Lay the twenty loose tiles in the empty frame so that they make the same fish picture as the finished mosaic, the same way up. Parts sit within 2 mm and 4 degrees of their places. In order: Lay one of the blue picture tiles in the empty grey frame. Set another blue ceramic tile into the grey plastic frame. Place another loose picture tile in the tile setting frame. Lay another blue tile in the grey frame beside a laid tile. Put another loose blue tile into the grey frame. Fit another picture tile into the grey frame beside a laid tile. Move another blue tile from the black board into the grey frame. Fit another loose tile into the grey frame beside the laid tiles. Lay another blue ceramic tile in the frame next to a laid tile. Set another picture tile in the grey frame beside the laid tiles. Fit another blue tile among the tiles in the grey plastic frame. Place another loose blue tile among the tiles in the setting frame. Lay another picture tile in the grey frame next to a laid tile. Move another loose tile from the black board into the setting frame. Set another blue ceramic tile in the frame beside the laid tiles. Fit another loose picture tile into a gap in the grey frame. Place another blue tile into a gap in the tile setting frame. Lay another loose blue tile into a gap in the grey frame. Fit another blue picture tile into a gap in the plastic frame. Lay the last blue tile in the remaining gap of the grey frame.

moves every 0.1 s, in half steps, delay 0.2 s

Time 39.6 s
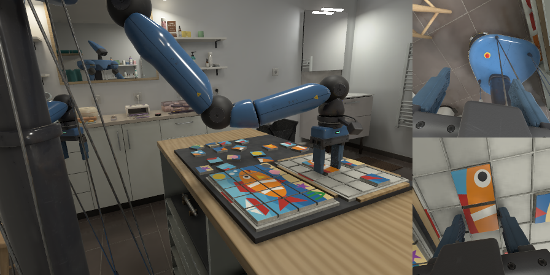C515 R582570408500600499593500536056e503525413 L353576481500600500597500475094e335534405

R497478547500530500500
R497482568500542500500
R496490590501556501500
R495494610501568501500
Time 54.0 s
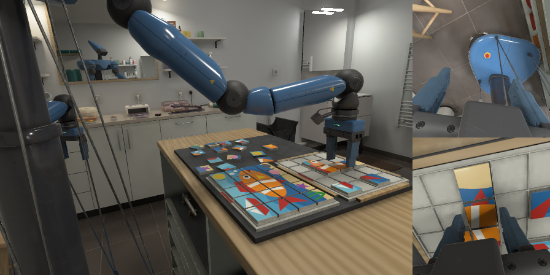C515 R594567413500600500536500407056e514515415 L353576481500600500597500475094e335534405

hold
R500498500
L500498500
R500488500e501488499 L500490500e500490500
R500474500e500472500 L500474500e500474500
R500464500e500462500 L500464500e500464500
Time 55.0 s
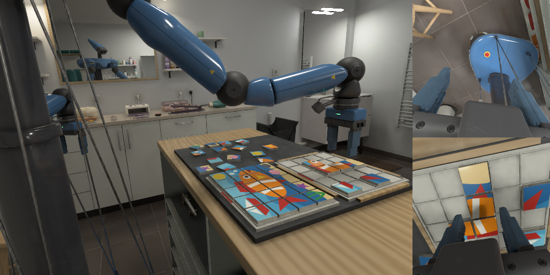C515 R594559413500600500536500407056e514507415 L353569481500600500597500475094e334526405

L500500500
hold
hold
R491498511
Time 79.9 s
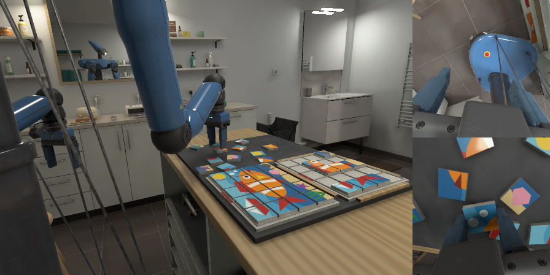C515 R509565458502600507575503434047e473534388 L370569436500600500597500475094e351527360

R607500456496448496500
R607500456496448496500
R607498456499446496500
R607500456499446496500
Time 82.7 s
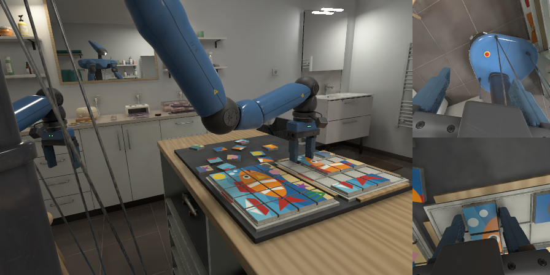C515 R572572432499600500593501536056e503524393 L370569436500600500597500475094e351527360

R500490500
R499482501
R490476504500502500500
R477476508500506500500
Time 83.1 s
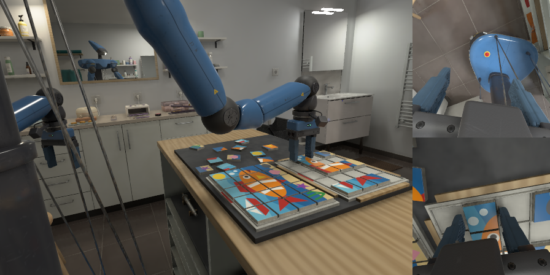C515 R572570432500600500593500536056e504524393 L370569436500600500597500475094e351526360

R457478515500512500500
R438482522500516500500
R415490529501520499500
R399496535503526497500
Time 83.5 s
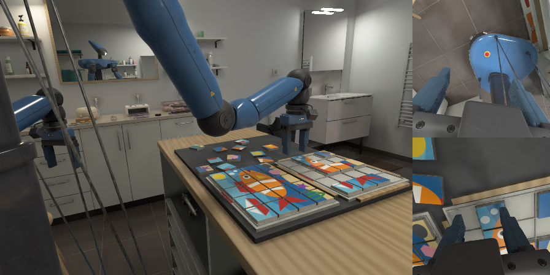C515 R563565435500600500596500528056e498526393 L370569436500600500597500475094e351527360

R392498537504528496500
R392500537507528496500
R392506537504526499500
R397510535503526503500
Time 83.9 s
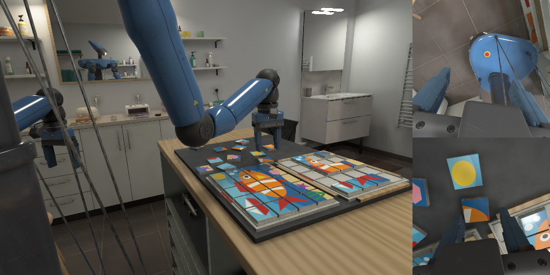C515 R540564443504600503600496508056e483532389 L370569436500600500597500475094e351527360

R414512530501522504500
R432512524497516506500
R455510517497512506500
R474508510497508506500
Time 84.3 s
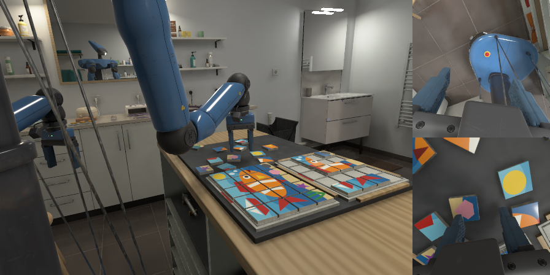C515 R521567449503600503600498492056e475534386 L370569436500600500597500475094e351527360

R488506505
hold
hold
hold
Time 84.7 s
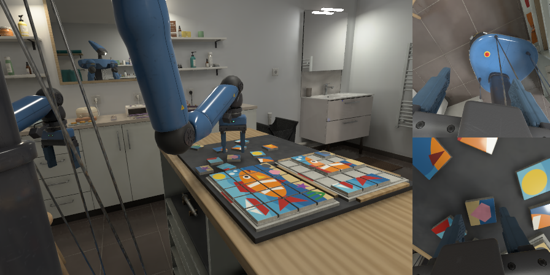C515 R517568451500600501599500488056e475534387 L370569436500600500597500475094e351527360

R501510499499502501500
R501522499499504501500
R500524500
R499520499
R499512499
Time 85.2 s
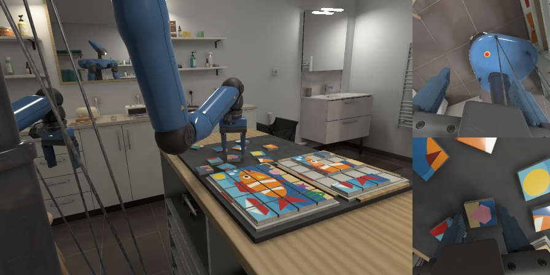C515 R518571450500600500599500487056e474534386 L370569436500600500597500475094e351527360

R500506500499500499480
R500504500
R500500500500500500500
hold
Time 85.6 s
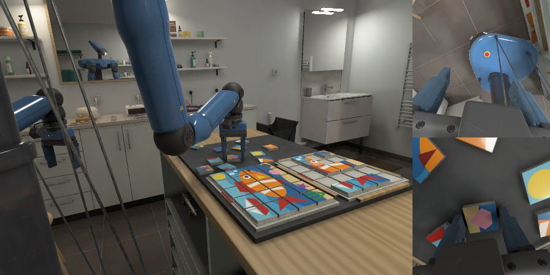C515 R517574450500600500599500487056e474534386 L370569436500600500597500475094e351526360

hold
hold
R500498500
R500490500
R501478499500502500500
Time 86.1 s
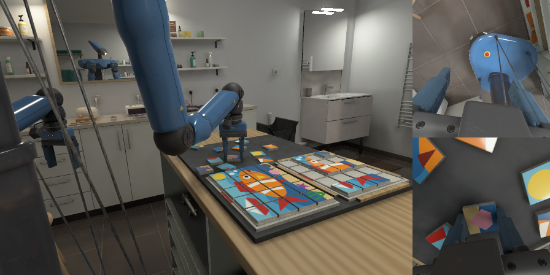C515 R517574450500600500599500487047e474534386 L370569436500600500597500475094e351527360

R510474496501510499500
R523474495506520497500
R539476492506534497500
R556478487506550497500
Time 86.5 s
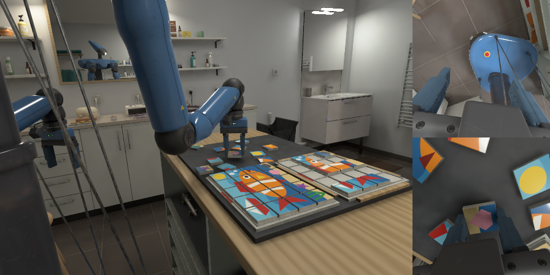C515 R520569450501600502598499479047e475534386 L370569436500600500597500475094e351527360

R577484481503568500500
R593488477503584503500
R599492474501590504500
R602496474500590506500
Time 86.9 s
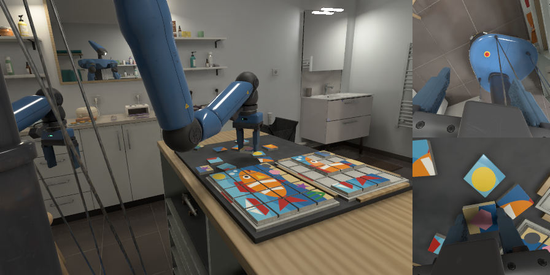C515 R536565446502600504575501434047e482532389 L370569436500600500597500475094e351526360

R602498474501590504500
R599498474504590502500
R599498474504590502500
R599498474504592502500
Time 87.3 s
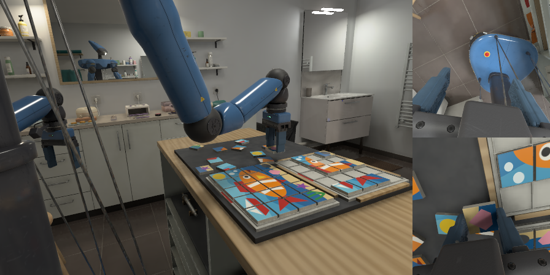C515 R558565440501600504516504401047e495527393 L370569436500600500597500475094e351526360

R600500476504592502500
R600500476504590502500
R597498476506588503500
R593498477506584503500
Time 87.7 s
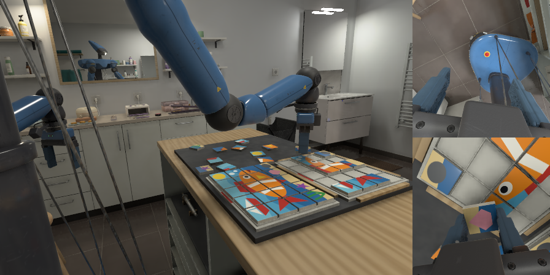C515 R581565435502600506448506415047e510520395 L370569436500600500597500475094e351526360

R579502482506572503500
R560508485504556502500
R540510490503536500500
R523506495500522500500
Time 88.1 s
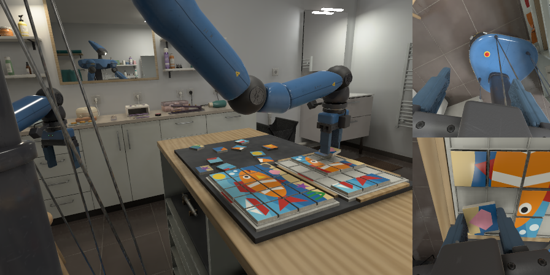C515 R598566431503600508411506455047e522511395 L370569436500600500597500475094e351526360

R510502499500510500500
hold
hold
R499510499500500500500
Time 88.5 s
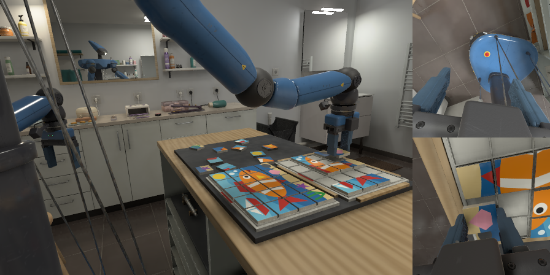C515 R602567430504600509407507464047e525508396 L370569436500600500597500475094e351526360

R499520499
R500518500
R500512500
R497506497
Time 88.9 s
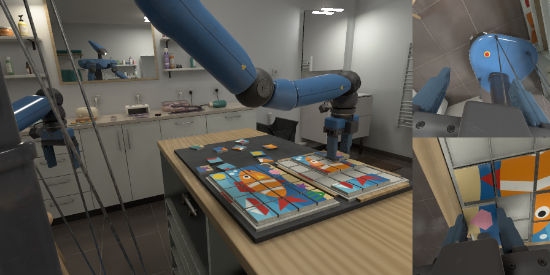C515 R601570430504600509407506464047e525508395 L370569436500600500597500475094e351527360

R497504494
R497504497491500505500
R500508500483500508510
R500506500487500507509
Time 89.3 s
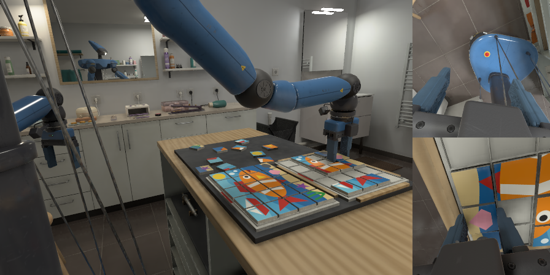C515 R601571429502600506407504464047e526507396 L370569436500600500597500475094e351526360

hold
R500502500
R500498500
R500488500
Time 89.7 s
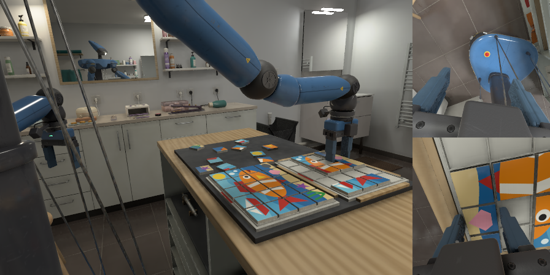C515 R601572429499600500407499464056e528504398 L370569436500600500597500475094e351527360

R499480501
R488476508499498499500
R477476516500496500500
R459478527500492500500
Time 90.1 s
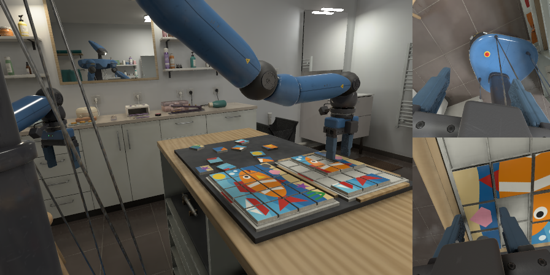C515 R600568430500600500407500463056e527505398 L370569436500600500597500475094e351526360

R443482539500488500500
R421490553500484500500
R404494564500480500500
R398498569499478501500
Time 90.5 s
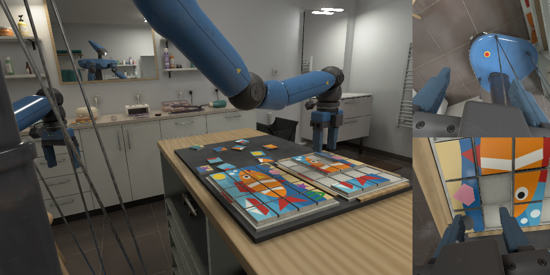C515 R588565438500600500411500455056e518513400 L370569436500600500597500475094e351527360

R397500571499478501500
R397500571501478501500
R397500568501478501500
R398500569500480500500
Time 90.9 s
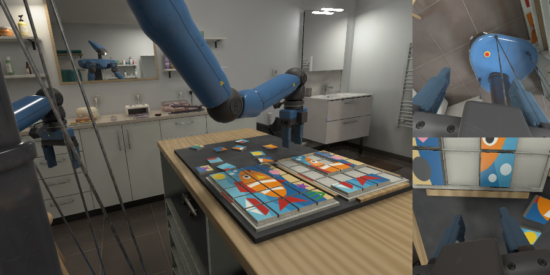C515 R565564454500600500419500441056e504520404 L370569436500600500597500475094e351527360

R398502569500480500500
R400504568501478501500
R404508564500480503500
R420510555500484503500
